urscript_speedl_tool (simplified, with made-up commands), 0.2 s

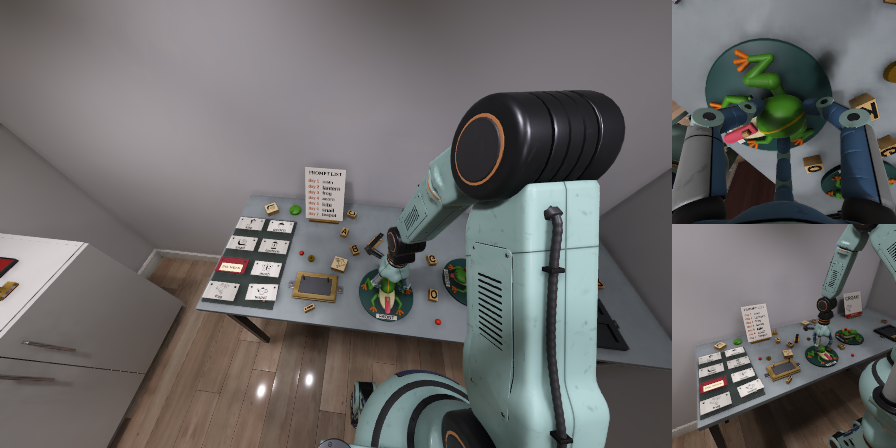R 175 716 306, 1 100 -1, 91 0 41, 50, tips 0 -33 146, 28 16 146, -29 16 146. Base. Camera 768, 0 79 61, 100 0 0

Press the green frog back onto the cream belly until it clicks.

speedl(in_tool([-0.001, 0.005, 0.008, 0.00, 0.00, 0.00]), a=5)
rq_move(192)
set_thumb([0.000, 0.000, 0.000])
set_index([0.000, 0.000, 0.000])
set_middle([0.000, 0.000, 0.000])
set_base([0.000, 0.000, 0.00])
